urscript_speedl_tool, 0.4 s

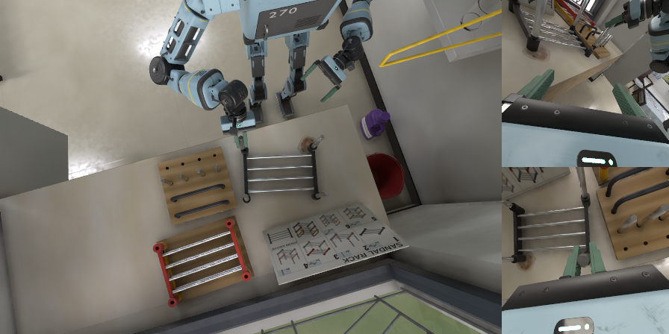R -38 1014 251, 10 84 -54, -98 0 -18, 17. L 243 1078 489, -70 24 -67, -71 -37 60, 110. Base. Camera 1190, -1 99 16, 100 1 0

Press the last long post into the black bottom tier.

speedl(in_tool([-0.016, -0.014, 0.041, 0.00, 0.00, 0.00]), a=5) # right
rq_move(254) # right
speedl(in_tool([0.000, 0.000, 0.000, 0.00, 0.00, 0.00]), a=5) # left
rq_move(0) # left
set_base([0.000, 0.000, 0.000])
